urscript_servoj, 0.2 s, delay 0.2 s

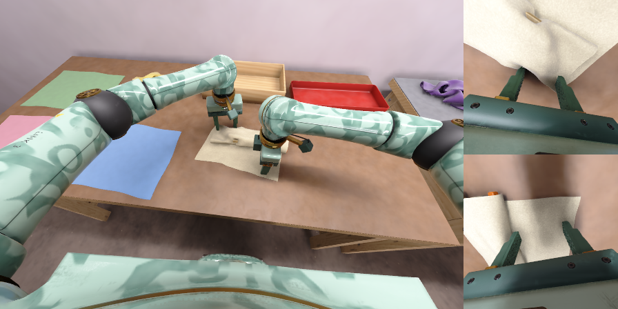R joints 81 28 -88 108 102 -108 29, 450 -86 16, 6 -1 -100, -100 7 -6, 72. L joints 84 9 -82 61 106 -103 92, 589 50 17, 0 -3 -100, -15 99 -3, 54. Torso joints 259. Base. Camera 168 4 480, 54 3 -84, 6 -100 0
servoj([1.4156, 0.4876, -1.5324, 1.8901, 1.7754, -1.8777, 0.5040]) # right
rq_move(88) # right
servoj([1.4687, 0.1600, -1.4314, 1.0681, 1.8514, -1.7943, 1.6049]) # left
rq_move(129) # left
set_torso([0.259])
set_base([0.000, 0.000, 0.0000])

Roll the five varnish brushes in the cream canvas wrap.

servoj([1.4103, 0.4875, -1.5359, 1.8909, 1.7585, -1.8762, 0.5043]) # right
rq_move(87) # right
servoj([1.4600, 0.1742, -1.4286, 1.0781, 1.8447, -1.7833, 1.5958]) # left
rq_move(115) # left
set_base([0.000, 0.000, 0.0003])
